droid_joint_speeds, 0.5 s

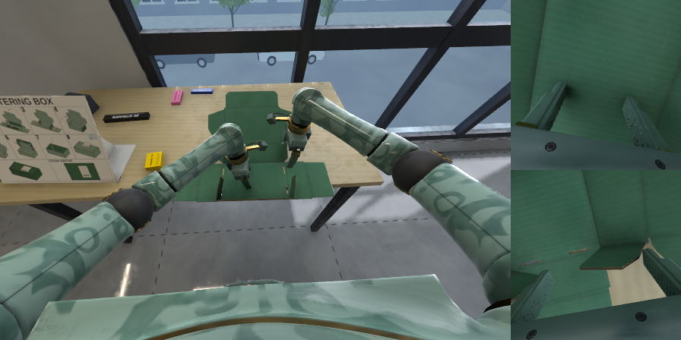R joints 63 24 -61 76 92 -107 -11, 557 -149 866, 7 9 -99, 100 -4 7, 110. L joints 52 6 -58 69 79 -100 -12, 500 2 797, 0 -21 -98, -100 0 0, 70. Torso joints 341. Base. Camera 135 -4 1366, 57 -3 -82, -6 -100 0

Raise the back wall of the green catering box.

[0.09, 0.07, -0.10, 0.11, 0.61, -0.41, 0.27, 0.00, 0.00, 0.00, 0.00, 0.00, 0.00, 0.00, 0.00, 0.36, 0.000, 0.000, 0.000, 0.000]
